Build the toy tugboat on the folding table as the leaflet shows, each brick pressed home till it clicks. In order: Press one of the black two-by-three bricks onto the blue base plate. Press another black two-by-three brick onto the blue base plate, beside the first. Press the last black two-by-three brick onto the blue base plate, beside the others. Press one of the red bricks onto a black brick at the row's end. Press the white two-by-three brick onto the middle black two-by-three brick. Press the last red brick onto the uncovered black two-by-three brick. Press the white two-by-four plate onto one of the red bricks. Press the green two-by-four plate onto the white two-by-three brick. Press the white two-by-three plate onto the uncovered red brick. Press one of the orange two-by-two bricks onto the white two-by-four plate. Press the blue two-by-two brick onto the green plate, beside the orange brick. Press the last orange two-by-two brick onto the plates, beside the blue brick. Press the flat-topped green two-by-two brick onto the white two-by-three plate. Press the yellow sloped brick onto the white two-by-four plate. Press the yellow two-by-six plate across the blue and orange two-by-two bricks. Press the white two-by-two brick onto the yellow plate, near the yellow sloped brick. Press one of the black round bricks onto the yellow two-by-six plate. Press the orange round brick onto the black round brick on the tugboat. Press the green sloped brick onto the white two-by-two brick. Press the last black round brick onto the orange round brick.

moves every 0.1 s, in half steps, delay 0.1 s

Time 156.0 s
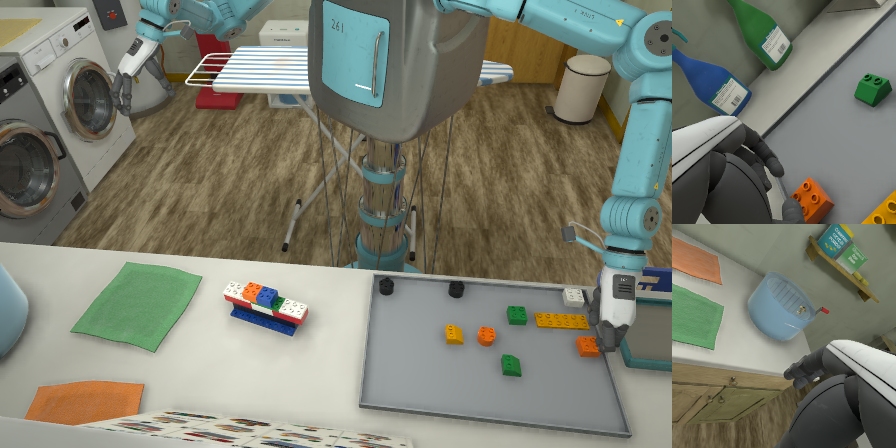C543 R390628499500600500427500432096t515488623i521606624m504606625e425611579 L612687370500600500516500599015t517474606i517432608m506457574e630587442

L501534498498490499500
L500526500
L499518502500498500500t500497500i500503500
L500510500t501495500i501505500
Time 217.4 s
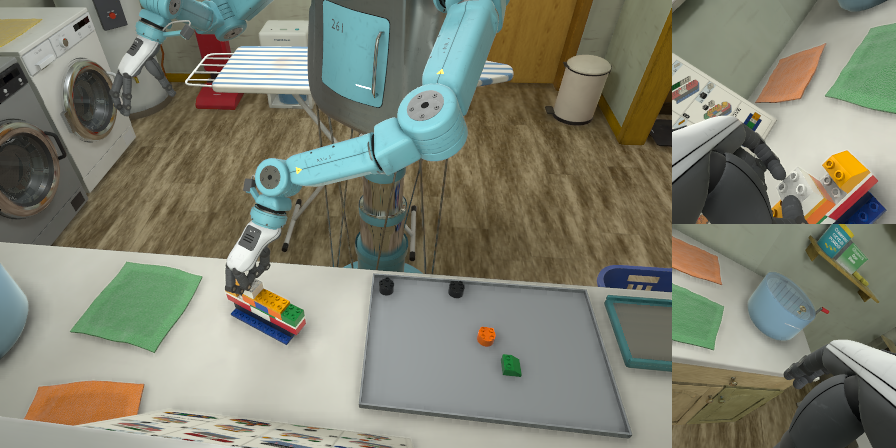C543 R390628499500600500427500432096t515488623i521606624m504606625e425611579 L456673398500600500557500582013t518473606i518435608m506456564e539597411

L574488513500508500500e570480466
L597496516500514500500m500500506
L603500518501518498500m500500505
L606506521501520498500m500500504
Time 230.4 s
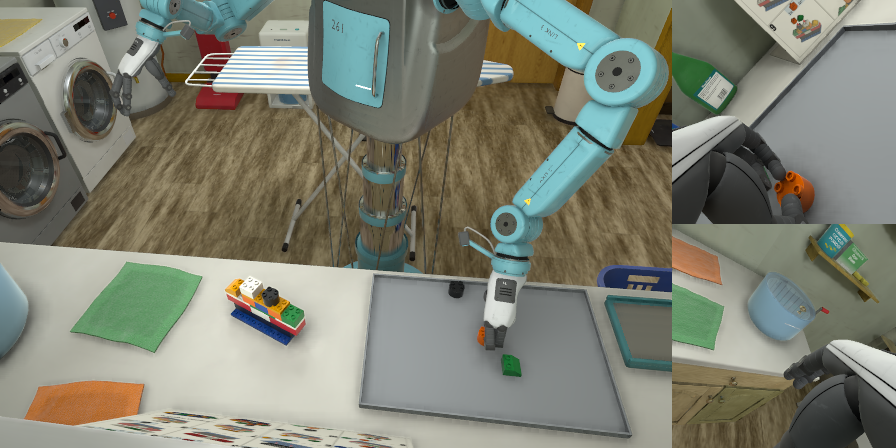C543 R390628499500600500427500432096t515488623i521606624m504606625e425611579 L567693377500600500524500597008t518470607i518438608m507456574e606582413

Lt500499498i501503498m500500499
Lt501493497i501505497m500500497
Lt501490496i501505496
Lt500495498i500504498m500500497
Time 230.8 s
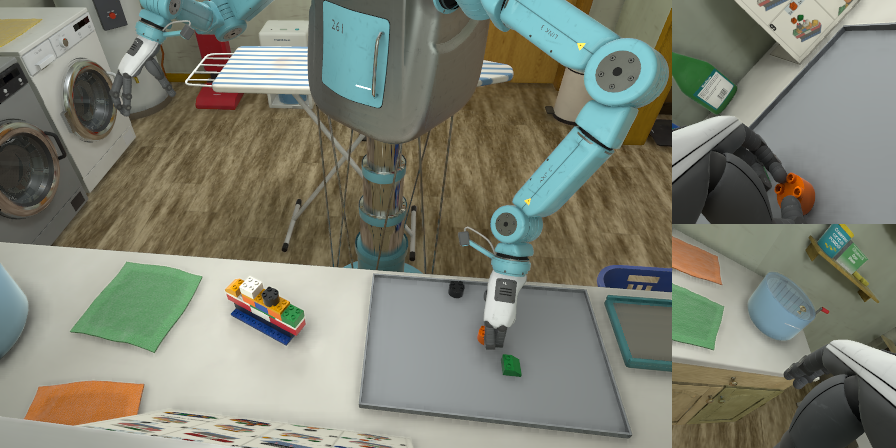C543 R390628499500600500427500432096t515488623i521606624m504606625e425611579 L567693377500600500524500597008t518471606i518439608m507456572e607582413

L498494499t500497499i501504498m500500497
L498480499m500500497
L486462502t500499499m500500497
L462444506500504500500m500500497
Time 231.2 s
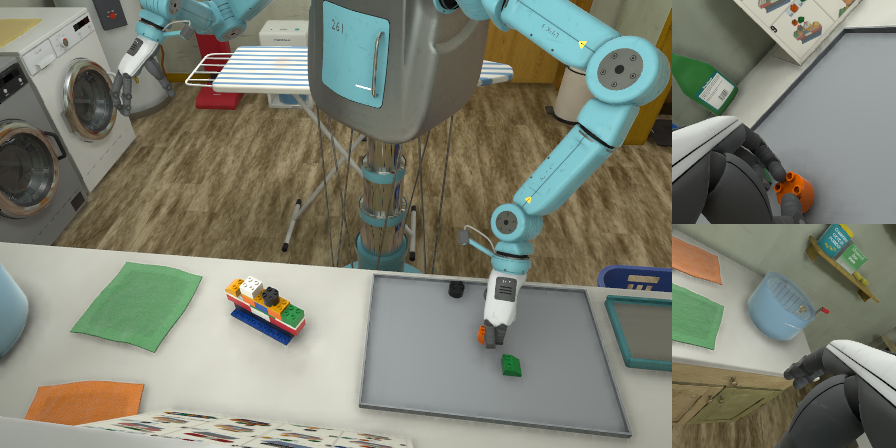C543 R390628499500600500427500432096t515488623i521606624m504606625e425611579 L567690377500600500524500597008t518470607i518438608m507456569e608579413

L434444509500506500500m500500497
L409456512500510500500t500498498m500500497
L394470515500512500500
L389474514500512500500m500499497
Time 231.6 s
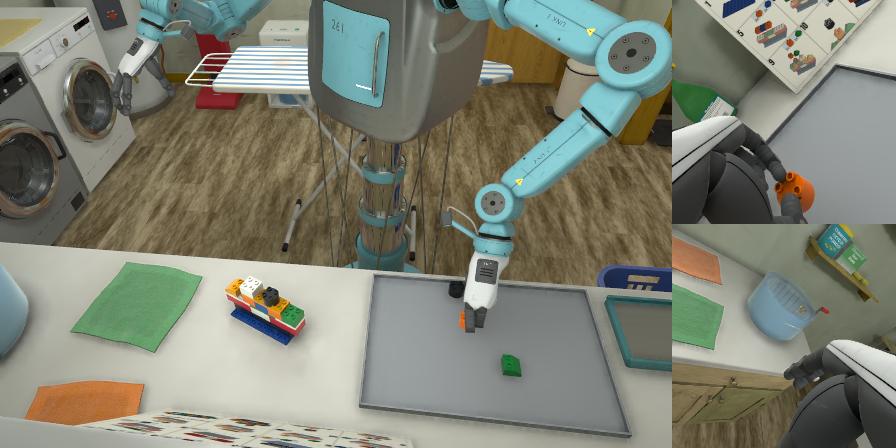C543 R390628499500600500427500432096t515488623i521606624m504606625e425611579 L551680379500600500529500596008t518470607i518438608m507456565e606579412

L389474517500510500500
L391474515500510500500
L391474515500512500500e436518475
L391476515500512500500
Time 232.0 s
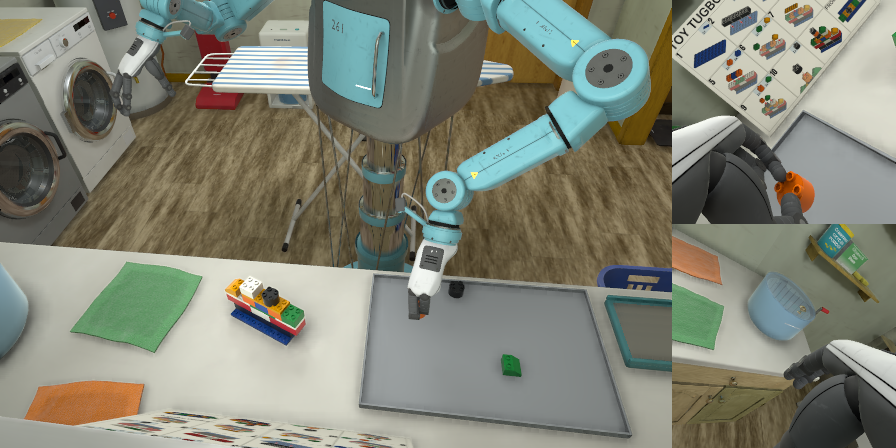C543 R390628499500600500427500432096t515488623i521606624m504606625e425611579 L528674382501600500536500593008t518470607i518438608m507455563e595584407

L391476515499512502500
L391476515500512503500
L391476515500510500500
L391482515500510500500
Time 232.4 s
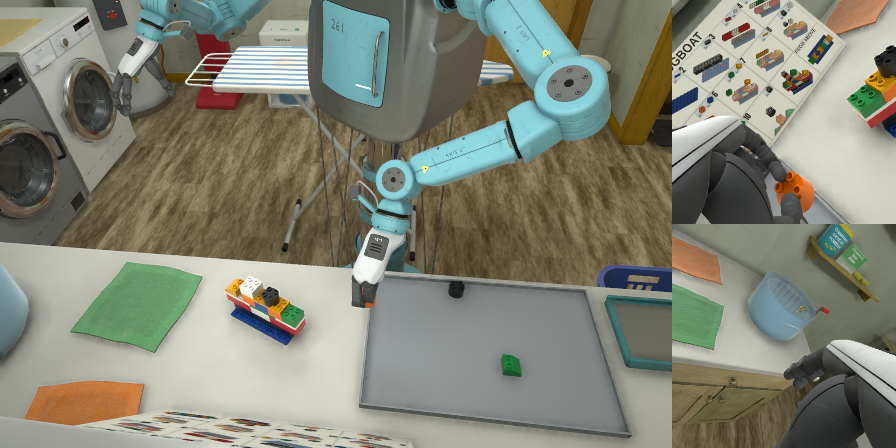C543 R390628499500600500427500432096t515488623i521606624m504606625e425611579 L505669386500600500545500590008t518470607i518438608m507455563e579588403

L388488516500512500500e408512493
L388492516500512500500e404510498
L391494515499512502500e407510505
L399498514499512502500
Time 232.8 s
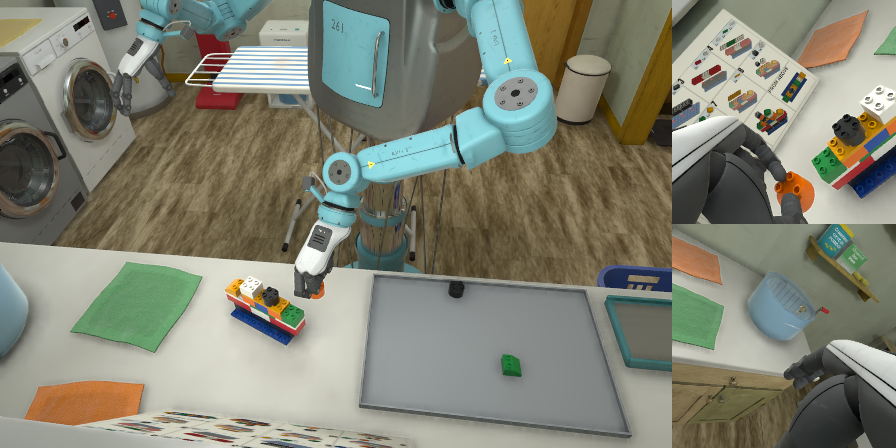C543 R390628499500600500427500432096t515488623i521606624m504606625e425611579 L481667389501600500552500586008t518470607i518438608m507455563e559590403

L417500511500510500500
L443500508500508500500t500497498i501505497
L468500505t500499499
hold
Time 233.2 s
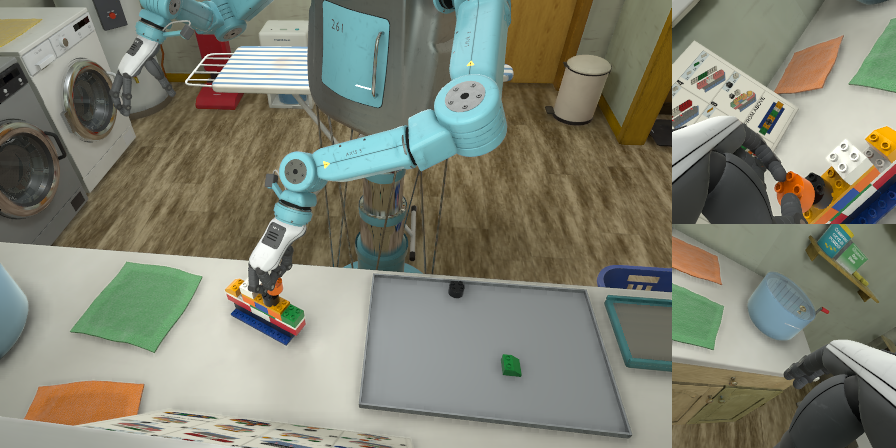C543 R390628499500600500427500432096t515488623i521606624m504606625e425611579 L466667391501600500557500582008t518470607i518438608m507455563e548592405

hold
L500500500t500498498
hold
hold
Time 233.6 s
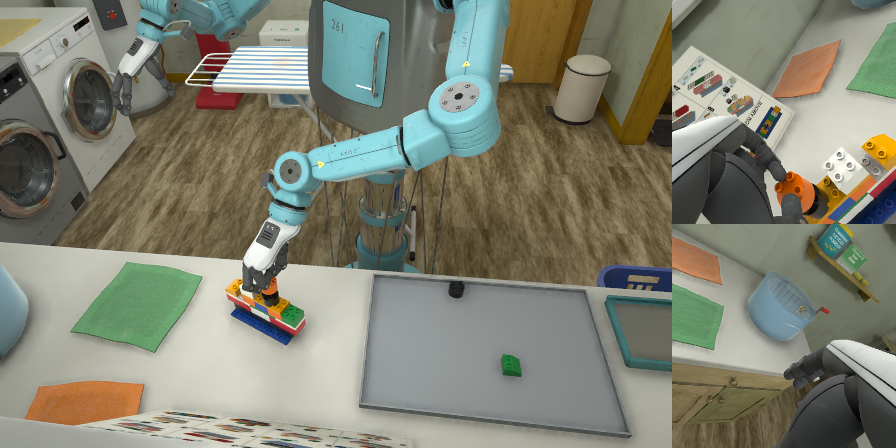C543 R390628499500600500427500432096t515488623i521606624m504606625e425611579 L465667391500600500557500582008t518470607i518438608m507455563e548592405

L500504500503500500500
L500508500506498499500
L500510500
L500510497
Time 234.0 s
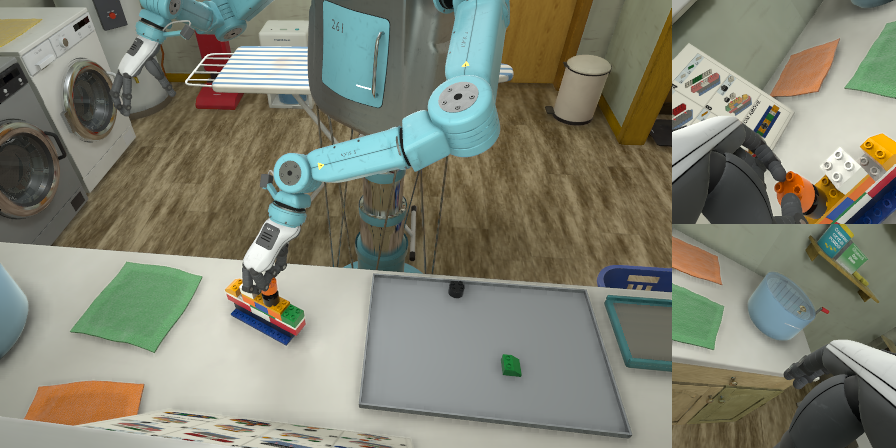C543 R390628499500600500427500432096t515488623i521606624m504606625e425611579 L465668391501600502557498582008t518470607i518438608m507455563e547592406

L501508496
L501504496
L500502497
L500504497
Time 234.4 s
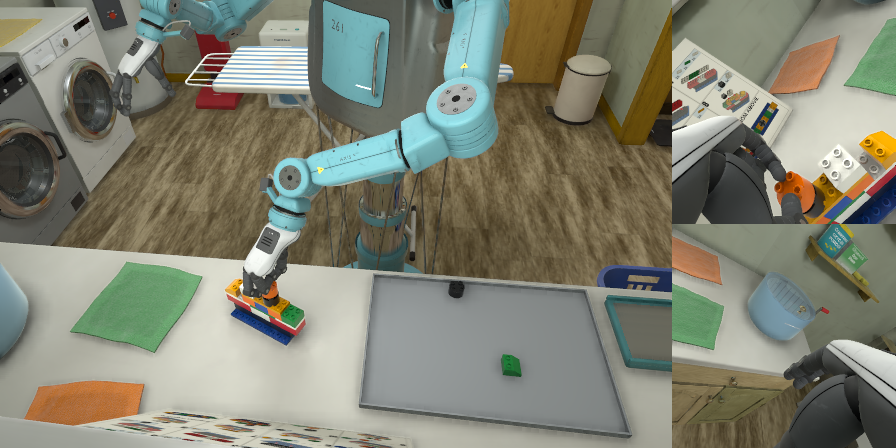C543 R390628499500600500427500432096t515488623i521606624m504606625e425611579 L465669391501600502557498582008t518470607i518438608m507455563e547593406

L501508498
L503512500501500498500
L504516501
L504518501t500497498i501506498
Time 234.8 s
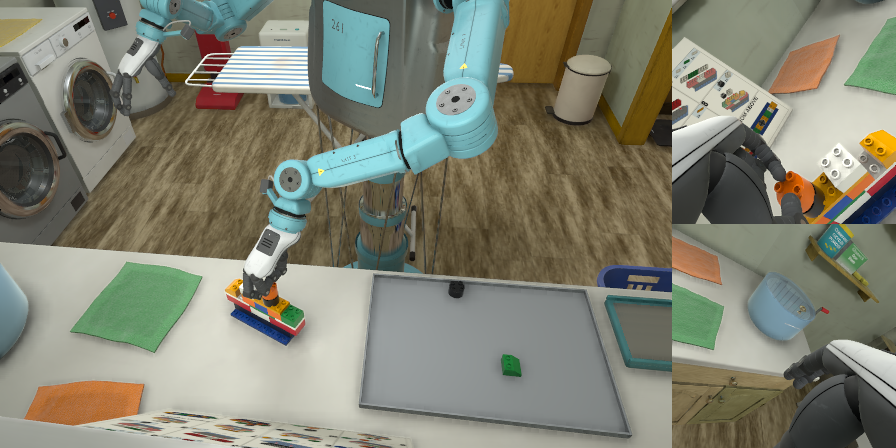C543 R390628499500600500427500432096t515488623i521606624m504606625e425611579 L465670391501600502557498582008t518470606i518438607m507455563e547593406

L506520502500500497500t500496498
L506520502t500495497i501507497
Lt500494497i501508497
L506520502t500493497i501510497
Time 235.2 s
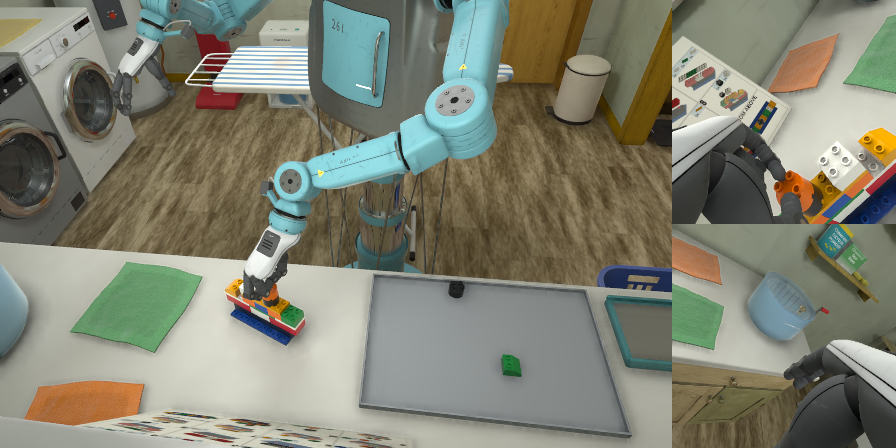C543 R390628499500600500427500432096t515488623i521606624m504606625e425611579 L465671391501600502557498582008t518470606i518438606m507455563e547594407

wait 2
L504514501
L503506500501500498500t500495498i501507498
L502502501t500498499i500503499
L500498500500500500500t500500499i500499500
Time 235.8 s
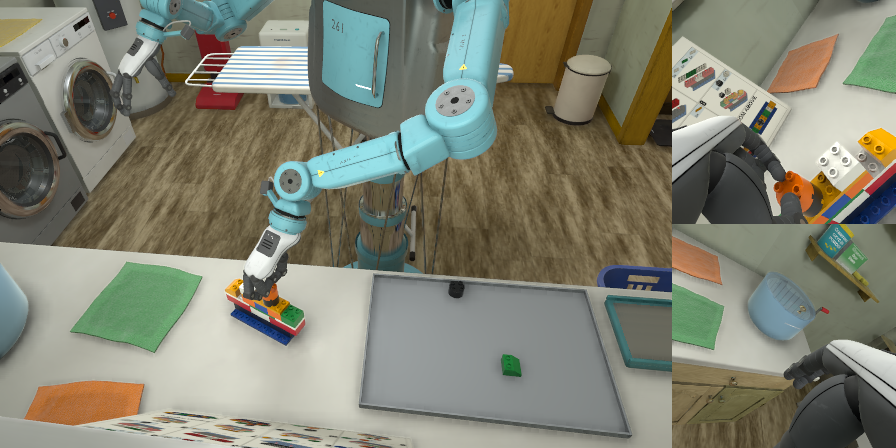C543 R390628499500600500427500432096t515488623i521606624m504606625e425611579 L465671391501600502557498582008t518470607i518438607m507455563e547594406

Lt500502500i500498500
L500494500t500500499i500500499
L506486499t500501500i500499500m500500501
L517480495t499506501i499494500m500501505e516482490
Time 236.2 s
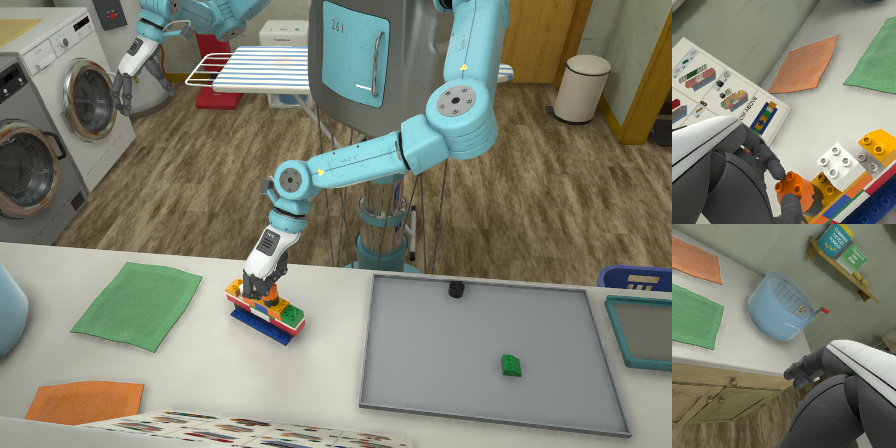C543 R390628499500600500427500432096t515488623i521606624m504606625e425611579 L465669391501600502557498582009t518470606i518437607m507455563e548593406

L544482486500498500500t499509501i499490501m500502507e541480484
L572488480500494500500t499509501m500502508e565482483
L594494475500492500500t499505500m500500506e584484485
L602500474500490500500m500499504e590484490
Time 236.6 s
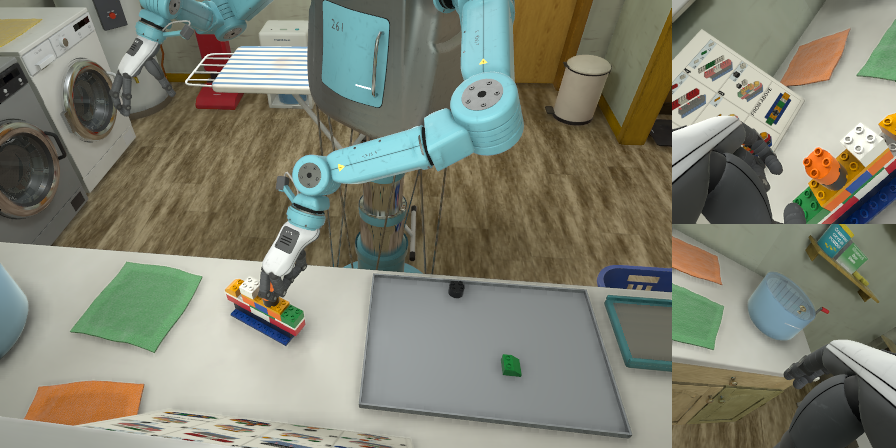C543 R390628499500600500427500432096t515488623i521606624m504606625e425611579 L479666387500600502554499584023t517480607i517427608m507457571e560589403

L605506474500488500500m500499503e588486496
L605510474498488499500
L604516472498490499500
L604520472500490500500
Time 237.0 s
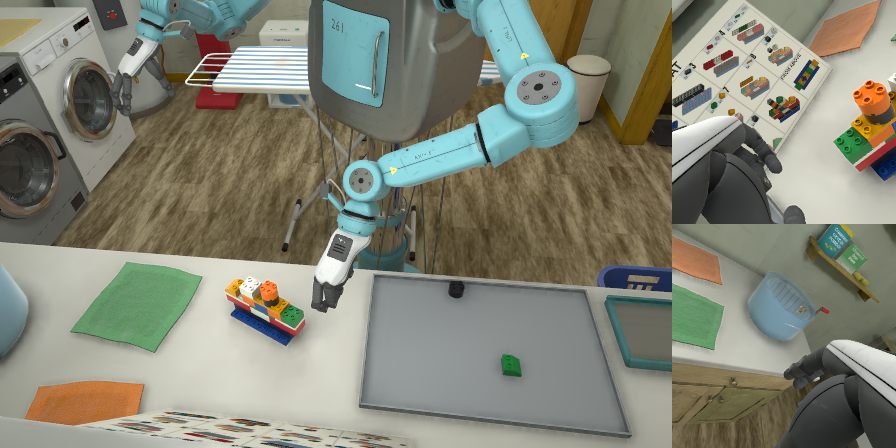C543 R390628499500600500427500432096t515488623i521606624m504606625e425611579 L501668381500600501547499588024t516480607i517427608m507456574e578587403

L604524472501488498500
L604526472500488500500
L601526473500488500500
L601526473500488500500
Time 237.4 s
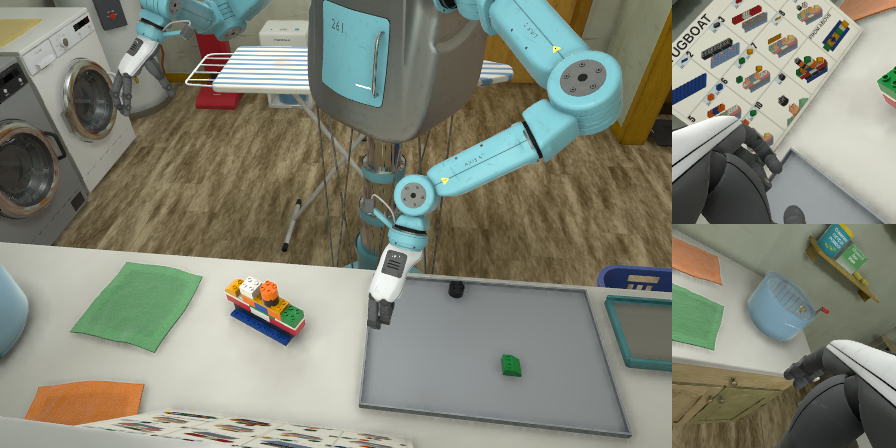C543 R390628499500600500427500432096t515488623i521606624m504606625e425611579 L523673375500600501540499592024t516480607i517427608m507456574e593584406

L602526471500488500500
L604526472500490500500
L602526474498490499500
L601526473498488499500
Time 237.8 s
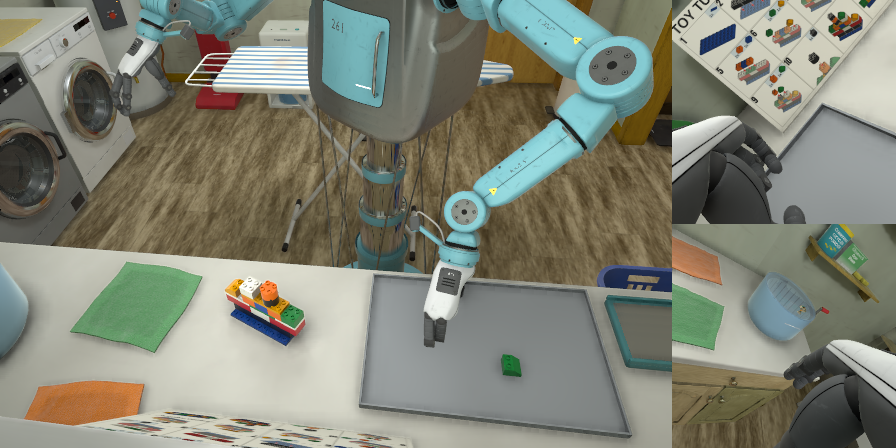C543 R390628499500600500427500432096t515488623i521606624m504606625e425611579 L544679370500600501532499595024t516480607i517427608m507456574e603581410

L601526473500488500500
L601526473500488500500
L597524475500488500500
L587520477500488500500
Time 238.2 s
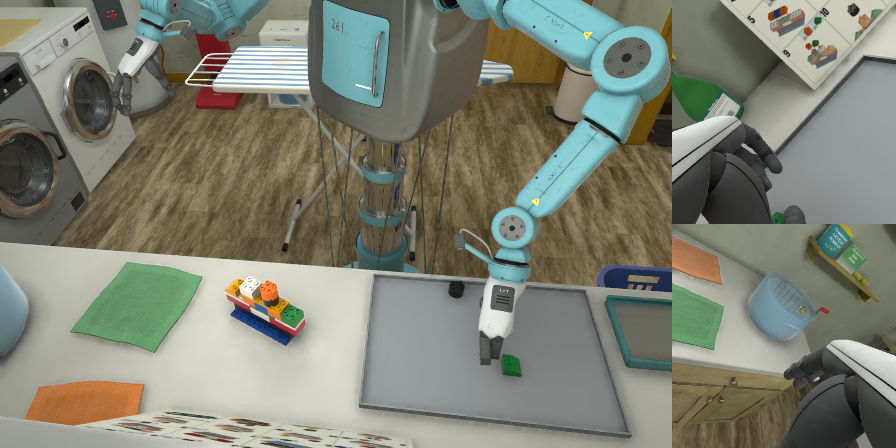C543 R390628499500600500427500432096t515488623i521606624m504606625e425611579 L566684364500600501524499597024t516480607i517427608m507456574e608579413

L562514483500490500500
L537510489498494499500
L517506495
L506502499
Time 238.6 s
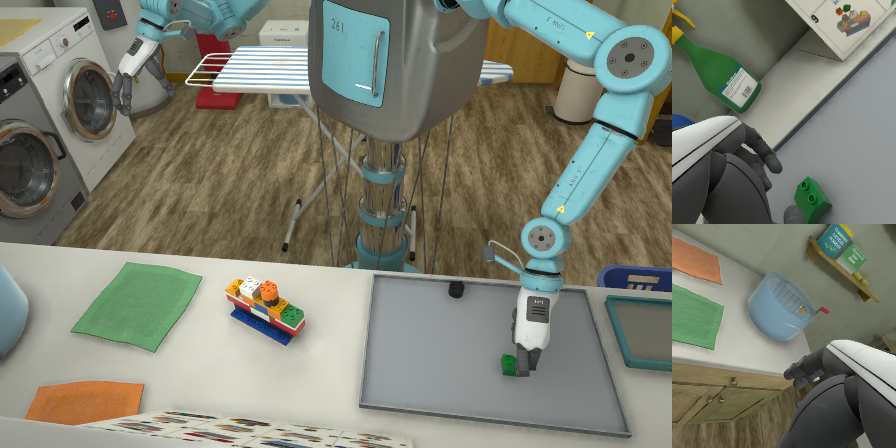C543 R390628499500600500427500432096t515488623i521606624m504606625e425611579 L575687361500600500519500598024t516480607i517427608m507456574e609579414

hold
hold
hold
L500512500
L500526500
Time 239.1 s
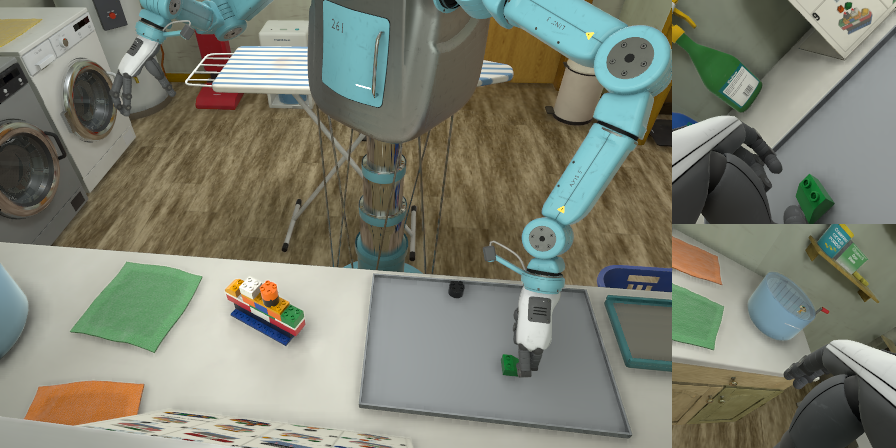C543 R390628499500600500427500432096t515488623i521606624m504606625e425611579 L575687361500600500519500598024t516480607i517427608m507456574e609579414

L498534499e481522492
L498532499e481522492
L498524499e485518496
L502518501t501497500i500503500e491514498
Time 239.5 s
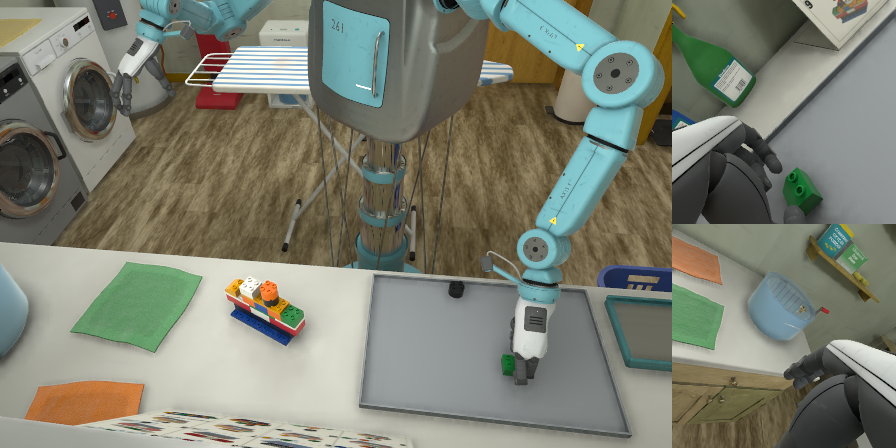C543 R390628499500600500427500432096t515488623i521606624m504606625e425611579 L575694361500600500519500598024t516480607i517427608m507456574e605584412

L502512501t501494500i500505500
L500508500
Li500505500
L500500500t499503500i500501500
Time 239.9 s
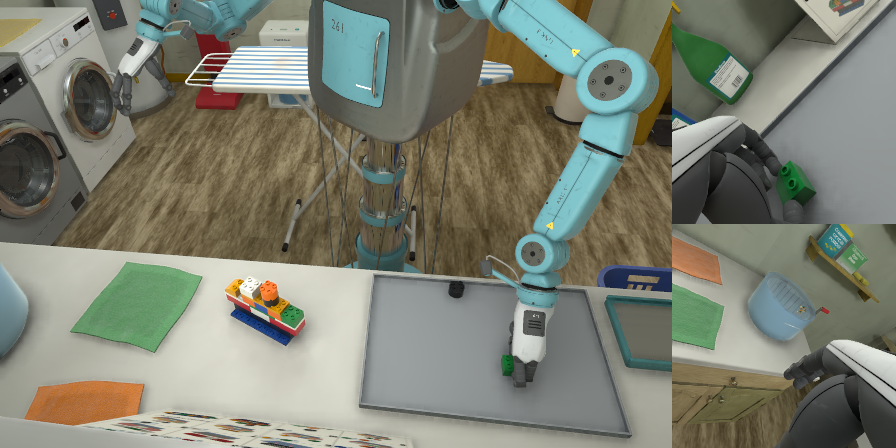C543 R390628499500600500427500432096t515488623i521606624m504606625e425611579 L575696361500600500519500598017t517475607i517432608m507456574e604585412

Lt500496498i501507497m500500499
Lt501487495i503513494m500500497
Lt502480492i503517491
Lm500500497
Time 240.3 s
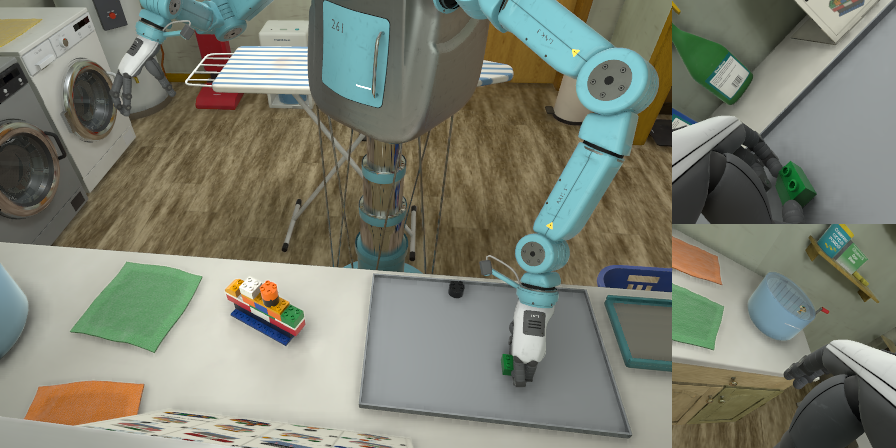C543 R390628499500600500427500432096t515488623i521606624m504606625e425611579 L575696361500600500519500598016t517475607i518433607m507456572e604585412

Lt502480492i503519491m500500497
L500494500t502480491m500500497
L500484500m500500497
L491470505499494502500i504519490m500500497
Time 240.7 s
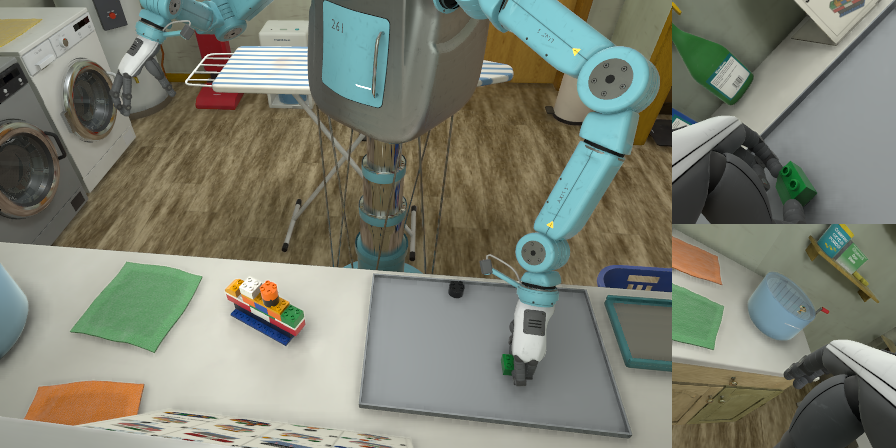C543 R390628499500600500427500432096t515488623i521606624m504606625e425611579 L575694361500600500519500598016t518475607i517433608m507456568e605584412

L476456514499480502500
L455458528500462500500m500500497
L435474543502444501500
L419490553502434501500m500500497
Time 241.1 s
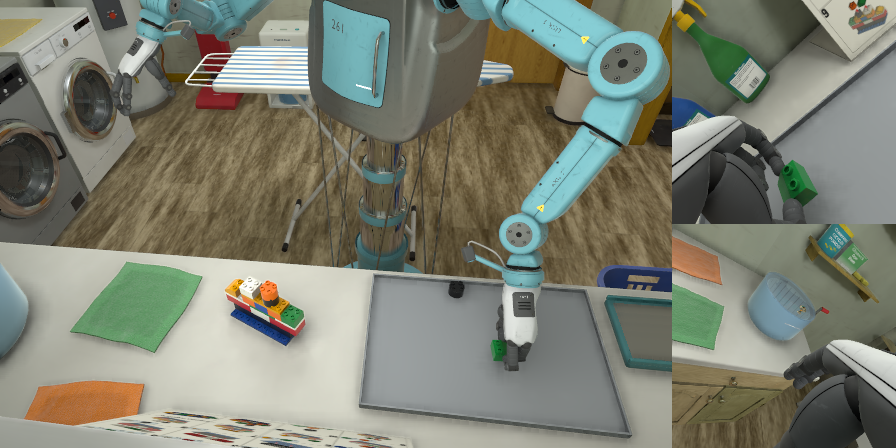C543 R390628499500600500427500432096t515488623i521606624m504606625e425611579 L566686367499600500493500600015t517475607i520433608m507456565e605581412

L415498555501430498500
L418500555501430498500e420548475
L418502555501430498500m500499499
L423508549498432499500
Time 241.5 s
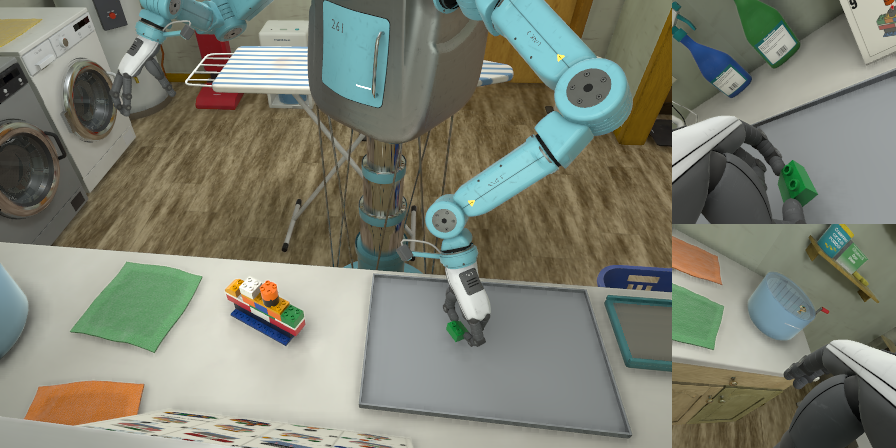C543 R390628499500600500427500432096t515488623i521606624m504606625e425611579 L549686379499600500445499584015t517475607i520433608m507456563e590591407

L434524545500432497500
L454532532501438498500
L478530515500452500500
L495526503500470500500
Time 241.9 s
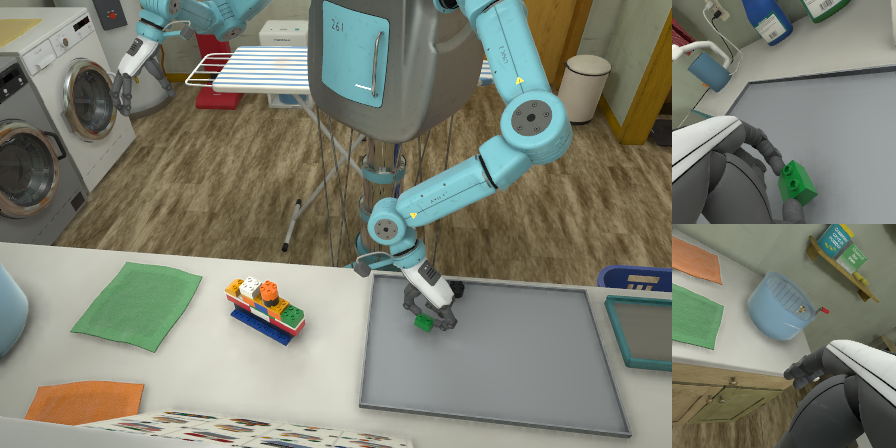C543 R390628499500600500427500432096t515488623i521606624m504606625e425611579 L539692386500600500415500553016t517475607i520433608m507455563e575602408

L500522500500486500500
L500516500
L500510500t503480491
L501506498
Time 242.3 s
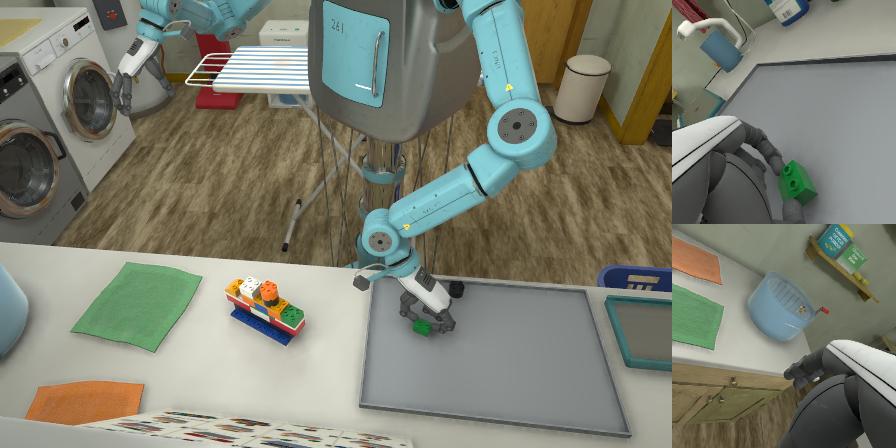C543 R390628499500600500427500432096t515488623i521606624m504606625e425611579 L538695386500600500412500547016t517475607i520433608m507455563e572604409

hold
hold
L500500500t502485494i501516492
Lt501495498i500506498
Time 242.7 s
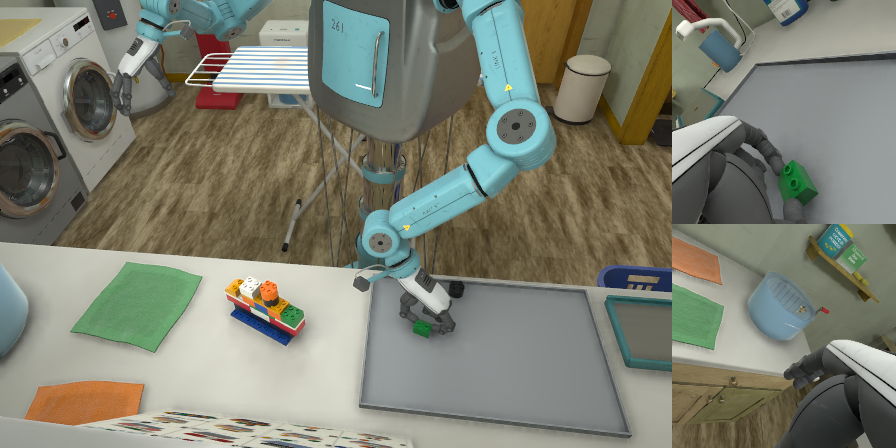C543 R390628499500600500427500432096t515488623i521606624m504606625e425611579 L539695386500600500412500547016t518475607i520433608m507455563e572604409

Lt500501500i500499500
L498498499
Lt499502500i500498500
L500496500t499503500i500498500
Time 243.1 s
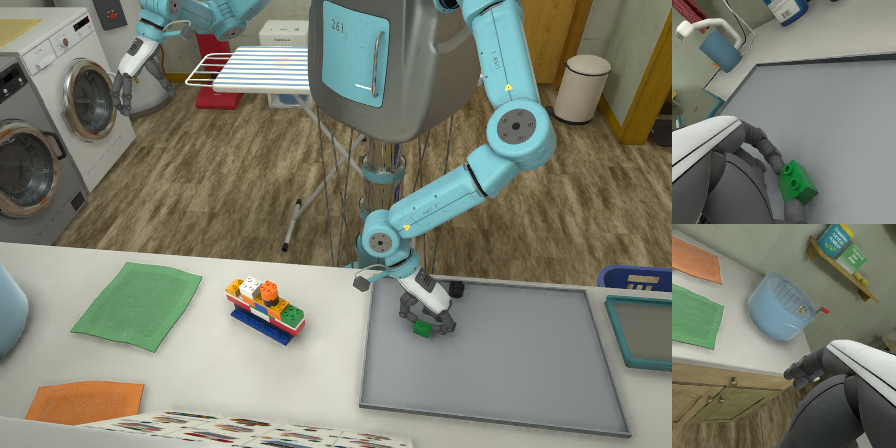C543 R390628499500600500427500432096t515488623i521606624m504606625e425611579 L538695385500600500412500547018t518476607i520431608m507455563e572604409

L500492500t499506501i499494500m500500502
L500486500500502500500t499505499i498495499m500501506
L500484500500514500500t499502499i497497499m500502507
L500488500500532500500m500501507e517480491
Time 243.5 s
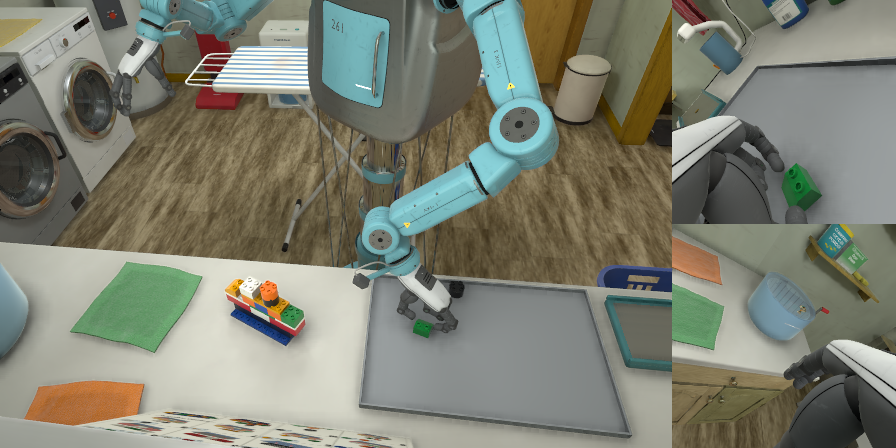C543 R390628499500600500427500432096t515488623i521606624m504606625e425611579 L538693385500600500414500551025t517481607i518426608m507456568e574603409

L500490500500554500500i498500500m500500506e527474491
L500488500500570500500t500499500e539472493
L500488500500576500500e547470496
L498488499500578500500e550468499
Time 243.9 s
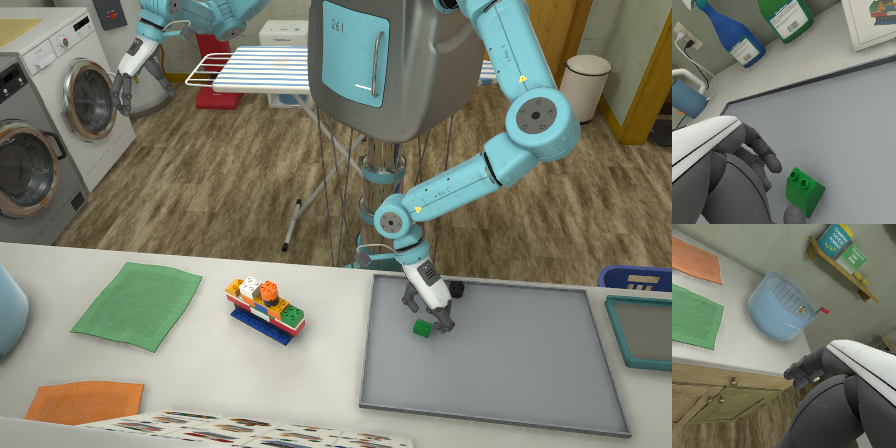C543 R390628499500600500427500432096t515488623i521606624m504606625e425611579 L538690385500600500446500584024t516480606i517426608m507456573e581597407

L500488497499578502500e553466501
L500492497500578500500m500500501e550466501
L498494499502578501500e547466505
L498494499502578501500
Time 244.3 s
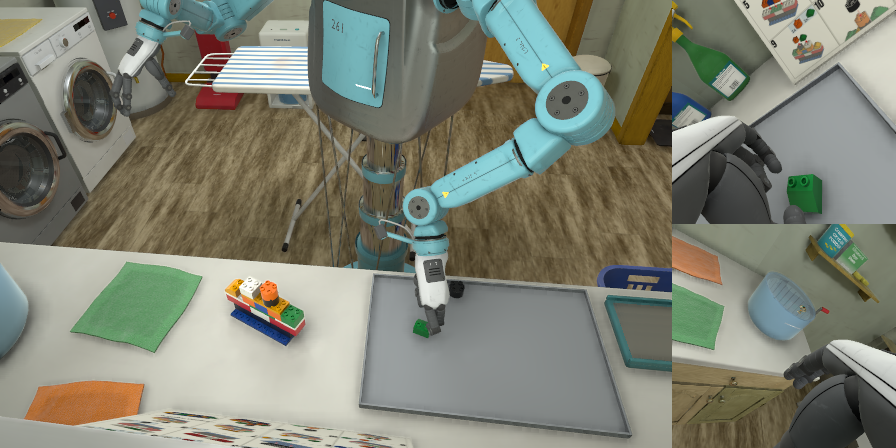C543 R390628499500600500427500432096t515488623i521606624m504606625e425611579 L538688385500600500500500600024t516480606i516426608m507456574e591590407

L500494497499576502500
L500496497499576502500
L498496496502578501500
L498496496502578501500
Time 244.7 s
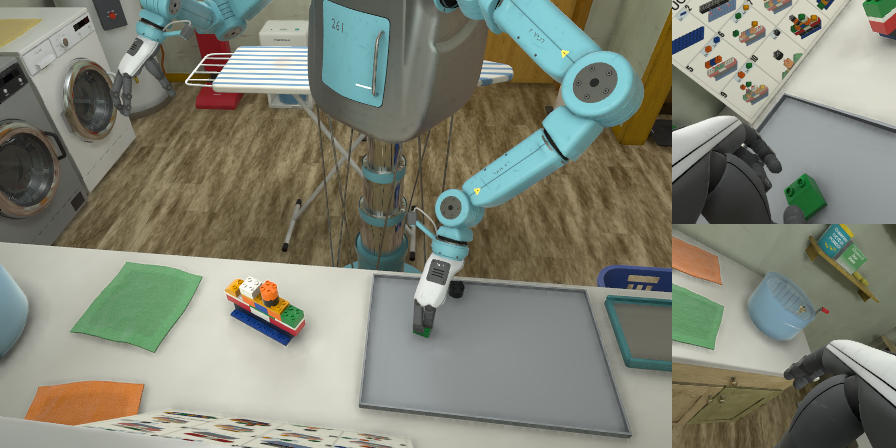C543 R390628499500600500427500432096t515488623i521606624m504606625e425611579 L538687384500600500554500584024t516480606i516426608m507456574e599584409

L498498499500578500500
L500498500500578500500
L498498499502578501500
L498498499502578501500
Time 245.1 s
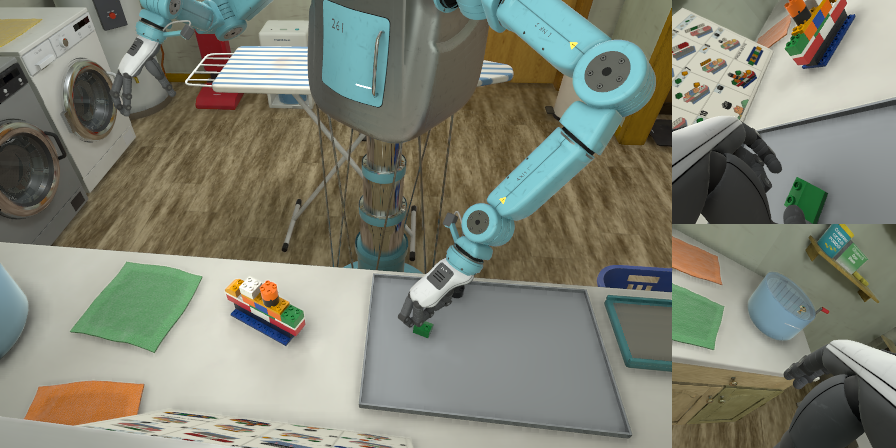C543 R390628499500600500427500432096t515488623i521606624m504606625e425611579 L538687384500600500591500541024t516480606i516426608m507456574e600582409

L497498500502578501500e479506491
L499500502500576500500
L502502501501576498500
L499500502503576500500
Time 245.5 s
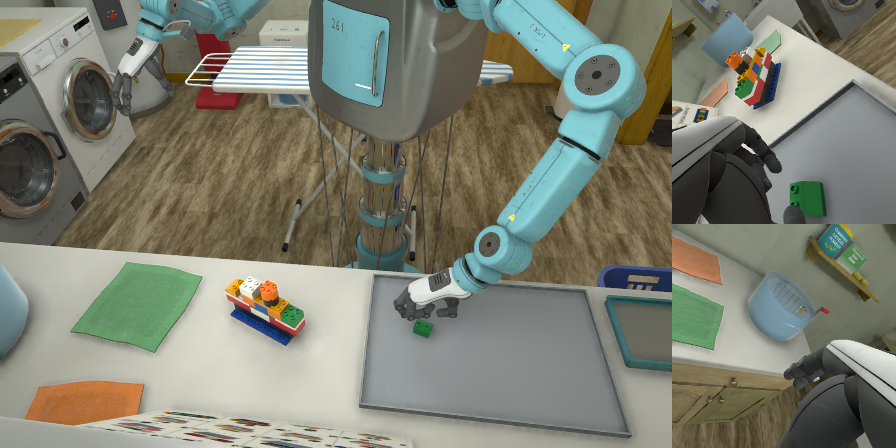C543 R390628499500600500427500432096t515488623i521606624m504606625e425611579 L538687384500600500599500486024t516480606i516426608m507456574e595584407

L499498502502562501500
L499498502500544500500
L499500502500524500500
hold
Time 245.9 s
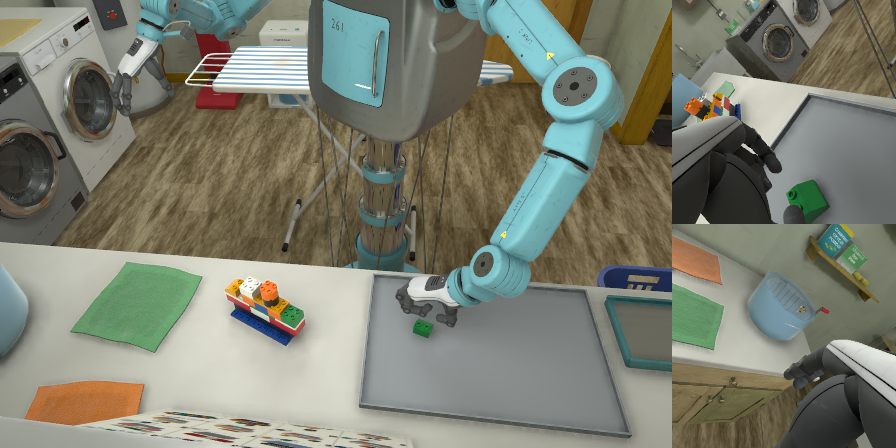C543 R390628499500600500427500432096t515488623i521606624m504606625e425611579 L538687384500600500588500453024t516480606i516426608m507456574e589587405

hold
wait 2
L498512499501502498500
L497524498
L497532498500502500500
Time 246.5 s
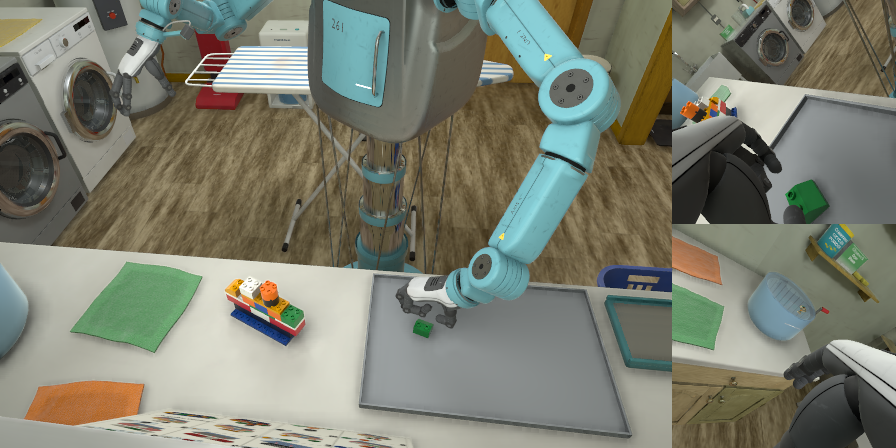C543 R390628499500600500427500432096t515488623i521606624m504606625e425611579 L537688384500600501588500452024t516480606i516426608m507456574e586589405

L498532499
L499526502
L500518500t500497500i500503500
L500510500t501495500i501505500
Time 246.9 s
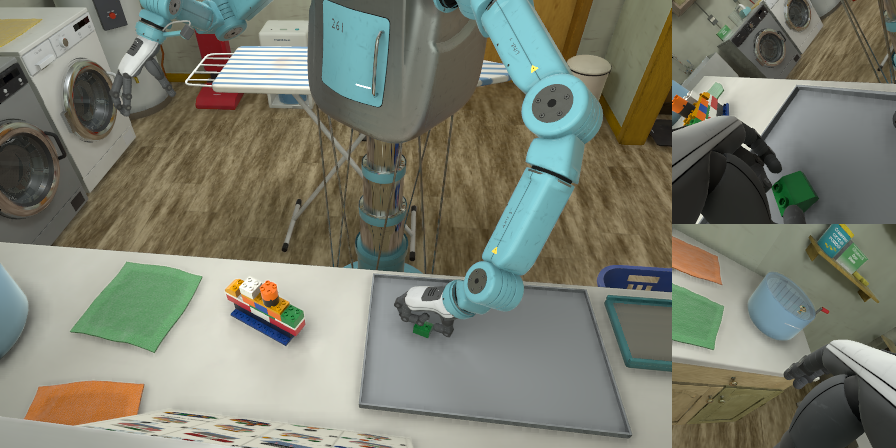C543 R390628499500600500427500432096t515488623i521606624m504606625e425611579 L537694384500600501587500451024t516480606i516426608m507456574e583594406

L500506500i501505500
Li501505500
Lt500498500i500505500
Lt499499499i500503499
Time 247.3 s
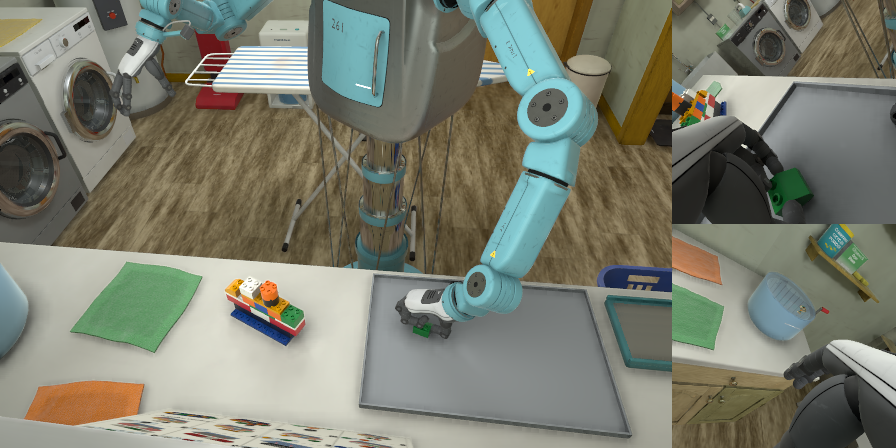C543 R390628499500600500427500432096t515488623i521606624m504606625e425611579 L537695384500600500587500451017t517476607i517432608m507456574e583594406

Lt500491496i501510495m500500497
Lt501484493i503516491
Lt502482493i503517491m500500497
Lt502480492i504519490m500500497
